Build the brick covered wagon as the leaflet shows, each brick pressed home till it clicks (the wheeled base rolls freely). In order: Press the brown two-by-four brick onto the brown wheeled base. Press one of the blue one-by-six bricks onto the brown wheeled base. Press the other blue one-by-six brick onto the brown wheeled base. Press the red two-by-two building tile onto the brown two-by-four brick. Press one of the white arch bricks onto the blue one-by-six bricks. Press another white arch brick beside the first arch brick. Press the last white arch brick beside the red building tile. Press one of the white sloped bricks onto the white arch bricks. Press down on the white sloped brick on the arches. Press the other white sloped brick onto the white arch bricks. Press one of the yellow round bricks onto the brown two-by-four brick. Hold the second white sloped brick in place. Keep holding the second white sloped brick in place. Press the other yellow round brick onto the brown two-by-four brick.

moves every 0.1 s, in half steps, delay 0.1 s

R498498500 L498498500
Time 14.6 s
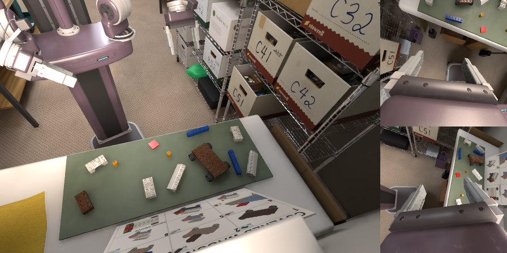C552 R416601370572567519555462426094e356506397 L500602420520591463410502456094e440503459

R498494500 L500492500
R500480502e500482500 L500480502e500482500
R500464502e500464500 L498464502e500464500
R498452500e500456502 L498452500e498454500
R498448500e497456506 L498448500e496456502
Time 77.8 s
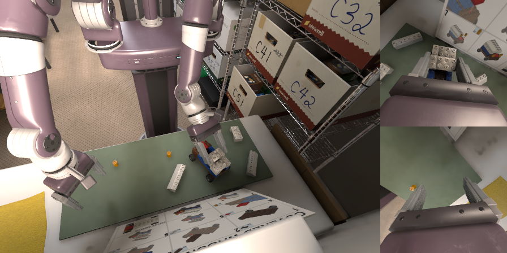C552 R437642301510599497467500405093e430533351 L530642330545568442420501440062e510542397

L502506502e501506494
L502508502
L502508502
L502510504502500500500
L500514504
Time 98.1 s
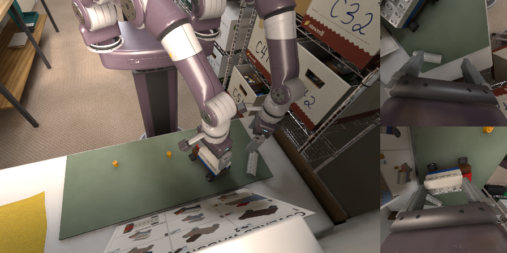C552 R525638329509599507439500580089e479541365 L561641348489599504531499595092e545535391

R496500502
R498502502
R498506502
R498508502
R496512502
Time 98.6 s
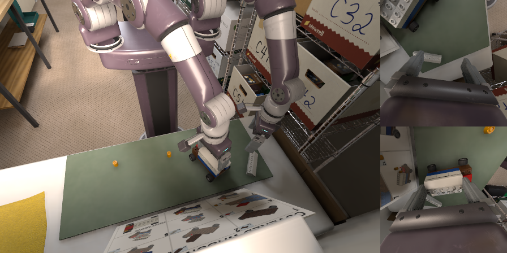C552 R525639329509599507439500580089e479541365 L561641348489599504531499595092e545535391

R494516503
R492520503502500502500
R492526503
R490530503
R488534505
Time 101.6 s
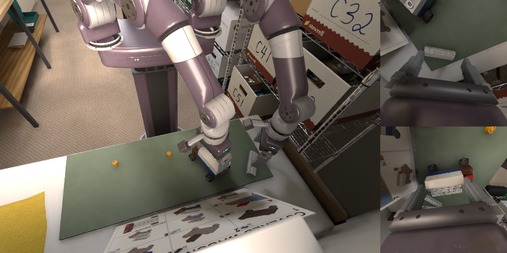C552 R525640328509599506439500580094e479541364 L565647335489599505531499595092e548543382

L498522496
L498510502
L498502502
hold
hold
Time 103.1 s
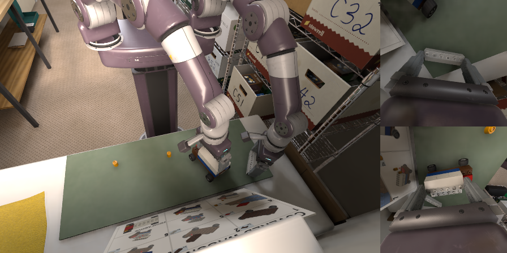C552 R524640329509599506439500580094e479541365 L565657333489599504531500595092e550553378

hold
L498500502500502500460
L498500502500502500460
L498500502500500500490
L498500502500500500490
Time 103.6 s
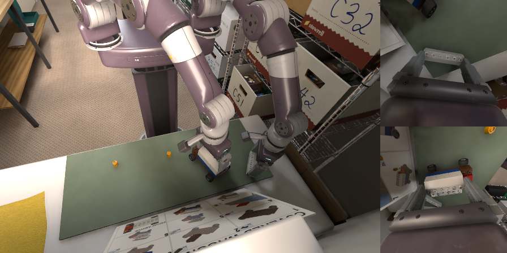C552 R524640329509599506439500580094e479541365 L565657333489599504532500595088e550553378

L498500502500500500490
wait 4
R490476501500500502500 L496478504500498500500
R478456502498500504500 L490456503500492500500
R439470507491498509500 L468440503500478500500
R399498509486498517500 L447436503500466500500
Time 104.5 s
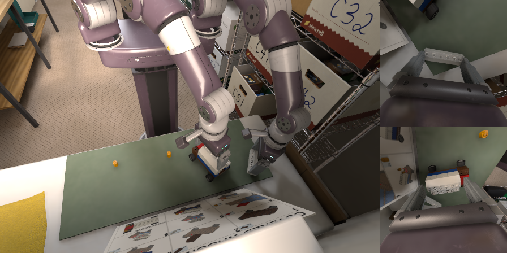C552 R519635329505600504439500579094e476534366 L563650333489599503524500597088e548546380

R375514507482496524500 L437444505500454500500
R367520504477494532460 L438454503500448500500
R365522504470492540460 L444462501500446500500
R365522502466492543460 L448464501500446502500
R367518502462492545479 L447462503500446502500
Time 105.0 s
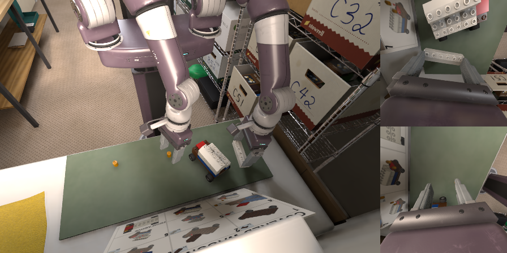C552 R487639330480597483435500576040e470528370 L549639334490599498482501598088e540534383

R367516502462492545500 L441460505500448500500
R369516503464492539500 L435458504500454500500
R371516503469494533500 L438464503500462502500
R381518504476496526500 L458490502502476502500
R397522505482496519500 L480516502502488500500
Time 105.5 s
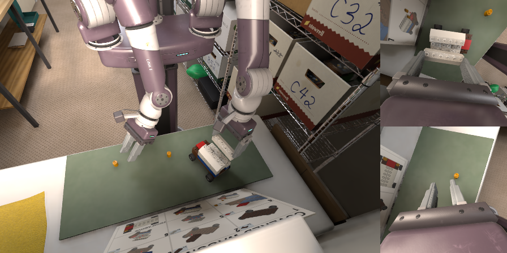C552 R453644330453576455430499571033e464534376 L534629334491599493444501583088e530524387

R435530504487496511500 L494520501
R472534504491498507500 L500510500
R492524503e502532498
R498510502e498516502 Le500502502
R498502502 L500498504
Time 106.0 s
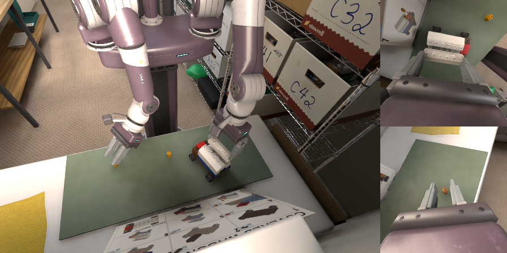C552 R441652330449569449428499570033e460545375 L532633334491599494441500581088e529526386

R498500502
hold
hold
hold
hold
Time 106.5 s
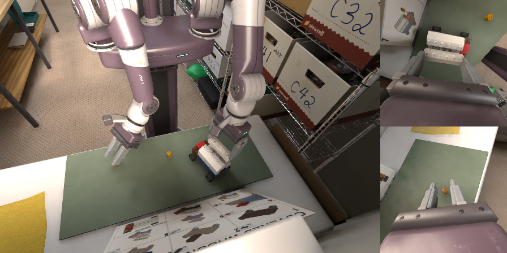C552 R441652330449569449429499570033e460545375 L532633334491599494441500581088e529526386

hold
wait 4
L496508500
L492518497500500502500
L492520495
L494514497
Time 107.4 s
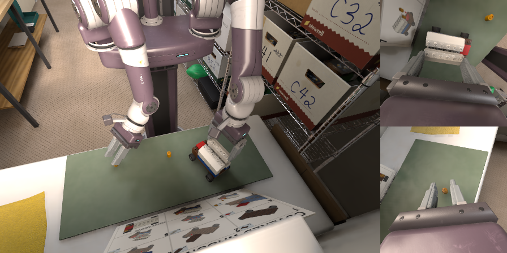C552 R441652330449569449429499570033e460545375 L531636334490599494441499581088e529528385

L496510500498500500500
L498506500
L498506502
L498506502
L498508502
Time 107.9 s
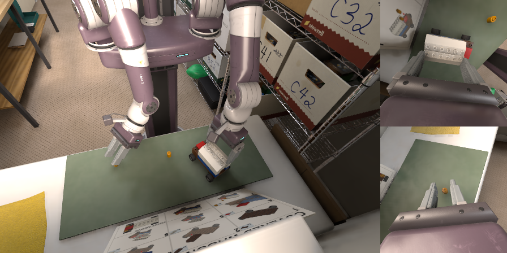C552 R441652331449569449429499570033e460545375 L531638333490599493441500581088e529530384

L500510502
L500514504
L499520506502500500500
L499524508
L501528510
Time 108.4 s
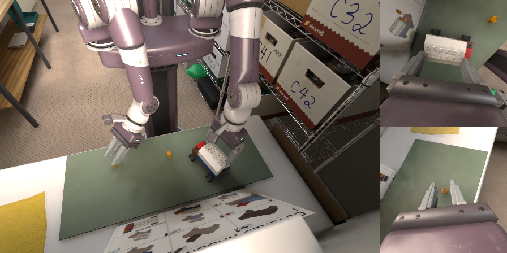C552 R441652331449569448429499570033e460545375 L531639333490599492441500581088e529530383

L501530510504500498500
L501532510506500499500
L501532510
L501536512
hold
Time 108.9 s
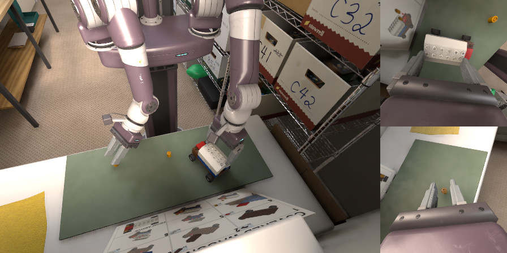C552 R441652331449569448429499570033e460545375 L531639333490599493441500581088e530531383

hold
hold
L499518506
L500502502502500498500
L500498500
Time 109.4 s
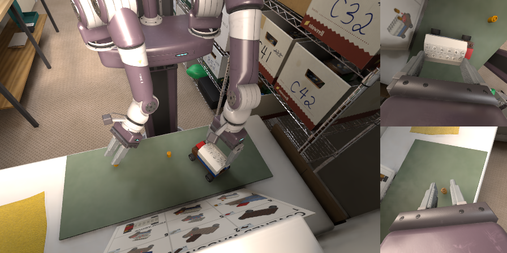C552 R441652331449569449429499570033e460545375 L531640334491599493441500581088e529531383

L500498500500500500510
L498498504
hold
L498498502
hold
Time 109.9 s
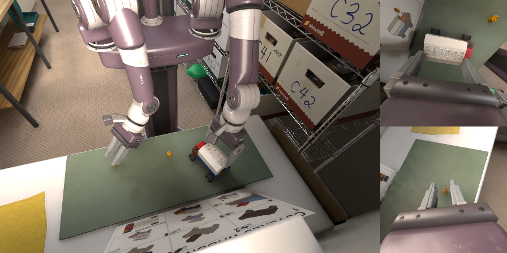C552 R441652330449569449429499570033e460545375 L531639333491599493441500581094e529530383

hold
hold
hold
R498512500
R496522498
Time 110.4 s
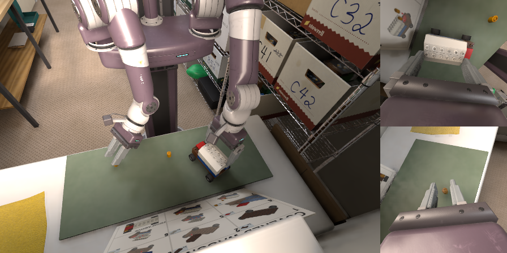C552 R441652330449569449429499570033e460546375 L531639333491599493441500581094e529530383

R496524498
R496520498
R498512500
hold
hold
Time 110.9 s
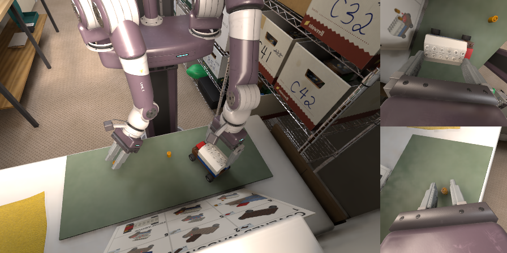C552 R440657329448569449429499570033e460550373 L531639333491599493441500581094e529530383

R500498502500500500467
hold
hold
R498500502
hold
hold
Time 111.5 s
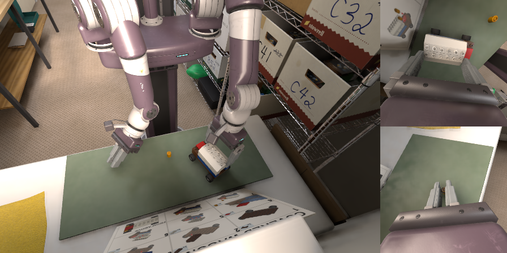C552 R440657329449569449429499570015e460550373 L531639333491599493441500581094e529530383

R502476502500498500500 L498480502498500504500
R514454503500492500500 L498464500493500509500
R547450508500480500500 L496462498486500519500
R581460511500468500500 L497472494482500526500
R601468511500456500500 L501482486477500530500
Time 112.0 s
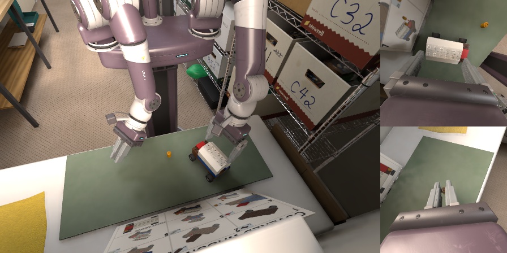C552 R450648331456569442419499559015e462542379 L530633332479596484441500581094e532526388

R606476509500446500500 L504490482477500532500
R598482509500440500500e513480529 L502494482477500532500
R587484510500440498500 L500496482477500532500
R583484511500440498500e498482518 L499502484477500530500e520522504
R581484511500440498500e495484510 L499508488477500528500
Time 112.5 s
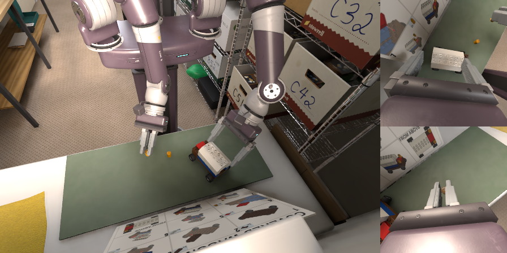C552 R473644333487569429401499516015e465537386 L531631327455583467441500581094e539531390

R583484511500438498500 L501518492482500523500
R585484514500440500500 L500522496489500513460
R595480518500440500500 L498514500495500506460
R603478521500442498500e500488502 L496508502500500502460
R603480521500450498500 L498506504500500500460
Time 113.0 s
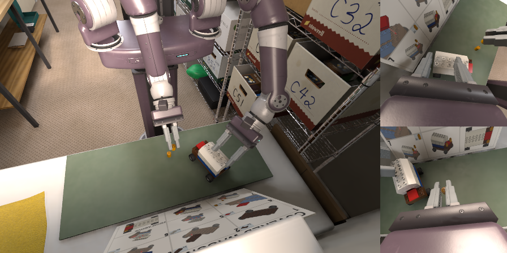C552 R499639337530569434409499458015e464533389 L531636326444572459441500581037e545540389

R593486518502460500500 L498506502500500500463
R563506514502474500500
R530524507500486498500
R508522503
R500510500
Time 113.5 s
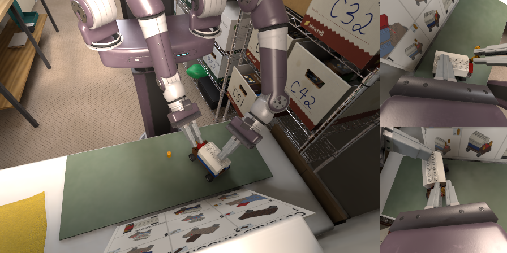C552 R513641340543569442420500440015e467536389 L531636326444572459441500581000e545541389

R498504502
hold
hold
hold
hold
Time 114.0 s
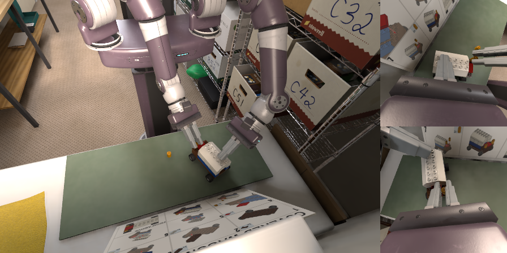C552 R513642340543569442420500440015e467537388 L531636326444572459441500580000e545541389

hold
hold
R498502502500498500500
R498506502
R498508502
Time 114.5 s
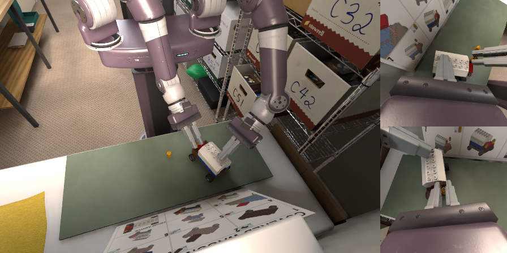C552 R513642340543570443420500440015e467537388 L531636326444572459441500580000e545541389

R498506502
R498506502
R498508502
R498508502
R498508502
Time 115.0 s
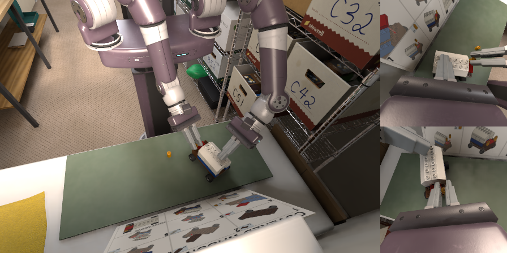C552 R513644340543569442420500440015e468539388 L531636326444572459441500580000e545541389

R498508502
R498508502
R498510502
R498512502
hold
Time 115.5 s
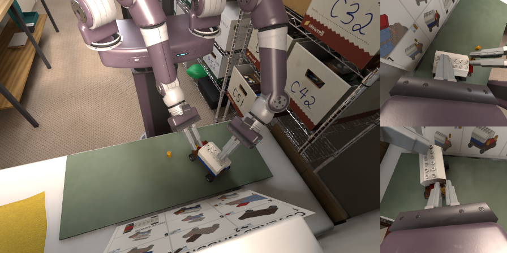C552 R513645340544569442420500440015e468540388 L531636326444572459441500580000e545541389

hold
R498506502
R498502502
hold
L498504502
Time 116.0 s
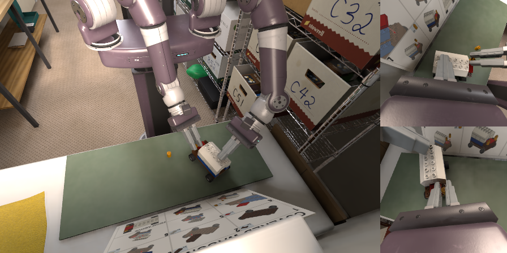C552 R513645340543569442420500440015e468540388 L531636326444572459441500580000e545541389

hold
Le493510511
hold
hold
R498502502500500500511
